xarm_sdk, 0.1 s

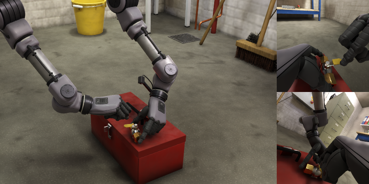R 268 28 228, 37 48 -80, 65 48 59, 0, tips 21 44 81, 20 47 125, 5 43 74, -11 40 66, -27 37 59. L 306 50 171, -39 -48 -79, -82 58 5, 66, tips 15 9 124, 25 -101 126, 5 -43 75, -11 -40 66, -27 -38 59. Base. Camera 890 -777 838, -52 73 -45, 81 58 1
right.set_servo_cartesian([268.3, 28.2, 227.6, 143.5, -8.0, 132.0])
right.set_gripper_position(0)
right.move_thumb(21.3, 44.2, 80.6)
right.move_index(20.4, 47.3, 124.6)
right.move_middle(5.0, 43.5, 74.5)
right.move_ring(-11.3, 40.2, 66.2)
right.move_little(-27.0, 37.4, 59.4)
left.set_servo_cartesian([306.3, 50.1, 170.6, 176.4, -37.8, -123.0])
left.set_gripper_position(583)
left.move_thumb(15.0, 8.7, 124.1)
left.move_index(25.5, -100.9, 125.7)
left.move_middle(5.0, -43.4, 74.6)
left.move_ring(-11.3, -40.0, 66.3)
left.move_little(-27.0, -37.5, 59.5)
base.move(0.0, 0.0, 0.0)

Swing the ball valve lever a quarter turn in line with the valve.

right.set_servo_cartesian([268.3, 28.1, 224.6, 143.5, -8.0, 132.0])
right.move_thumb(21.2, 44.3, 80.6)
right.move_index(20.3, 47.9, 125.0)
right.move_middle(5.0, 43.1, 74.0)
right.move_ring(-11.1, 39.7, 66.4)
right.move_little(-26.9, 37.7, 60.1)
left.set_servo_cartesian([306.6, 50.0, 170.7, 176.4, -37.8, -123.0])
left.set_gripper_position(524)
left.move_thumb(15.0, 2.7, 124.1)
left.move_index(25.5, -95.9, 125.7)
left.move_middle(5.0, -44.1, 74.6)
left.move_ring(-11.3, -40.3, 66.5)
left.move_little(-27.0, -37.5, 60.0)
base.move(-0.1, 0.2, 0.0)
